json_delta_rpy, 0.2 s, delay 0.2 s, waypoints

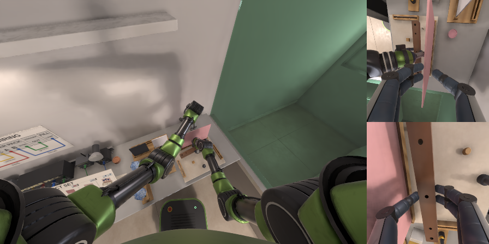R 538 -131 880, 10 5 -99, -90 -42 -11, 27, tips 0 -24 145, 12 21 146, -12 21 146. L 619 -93 1089, -12 -6 -99, 93 33 -14, 17, tips 0 18 145, 12 -17 146, -12 -16 146. Base. Camera 109 -6 1831, 60 -4 -80, -6 -100 0

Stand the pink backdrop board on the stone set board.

{"right": {"position": {"x": 8.2, "y": -7.1, "z": -6.4}, "rotation": {"roll": 0.0, "pitch": -0.4, "yaw": -4.0}, "grip": 0.10, "thumb": {"thumb_x": 0.0, "thumb_y": 13.7, "thumb_z": -4.6}, "index": {"index_x": 0.0, "index_y": -12.6, "index_z": -4.0}, "middle": {"middle_x": 0.0, "middle_y": -12.6, "middle_z": -4.0}}, "left": {"position": {"x": -0.5, "y": 0.1, "z": 0.2}, "thumb": {"thumb_x": 0.0, "thumb_y": 0.3, "thumb_z": 0.1}, "index": {"index_x": 0.0, "index_y": -0.1, "index_z": 0.0}, "middle": {"middle_x": 0.0, "middle_y": 0.5, "middle_z": 0.0}}, "base": {"forward": -0.2, "left": -0.2, "turn_left": 0.0}}
